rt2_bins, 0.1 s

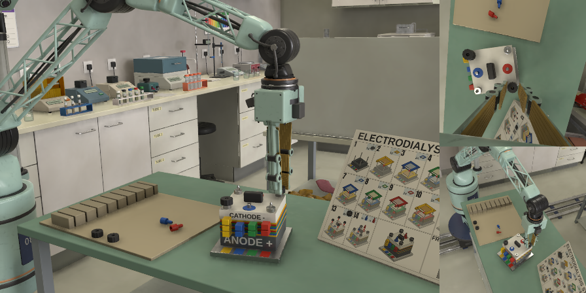R 953 -198 996, 0 0 -100, 40 92 0, 34. Base. Camera 1005 -1465 1397, -15 96 -23, 99 15 -3

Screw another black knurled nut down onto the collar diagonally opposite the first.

0 128 128 128 128 128 102 224 128 128 128
